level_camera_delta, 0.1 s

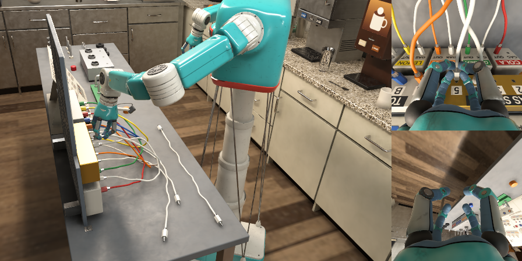R 14 637 1752, -19 97 14, -97 -17 -15, 38, tips 0 -25 123, 26 0 123, 0 26 123, -26 0 123. L -285 697 1069, -20 97 -10, 92 15 -37, 13, tips 0 12 122, 11 0 122, 0 -15 123, -16 0 123. Base. Camera 881, 3 52 85, 100 -6 0

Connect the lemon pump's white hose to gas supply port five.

R500500500500500500499t500500500i500500500m500500500r500500500 L495499498500500500487t500483489i474500482m500529481r529500481 B500500500
